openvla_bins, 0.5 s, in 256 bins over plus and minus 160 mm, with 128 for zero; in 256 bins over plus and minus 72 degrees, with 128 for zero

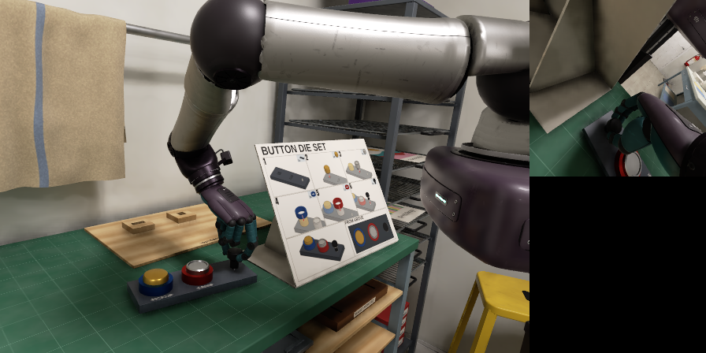R -61 151 724, -8 97 22, 88 17 -44, 22, tips 17 28 124, 23 66 125, 7 65 125, -10 43 56, -22 42 51. Base. Camera 369, 7 -97 -22

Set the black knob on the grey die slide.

128 129 128 127 142 131 79 124 98 139 130 146 133 129 145 135 128 128 128 128 128 128 128 128 128
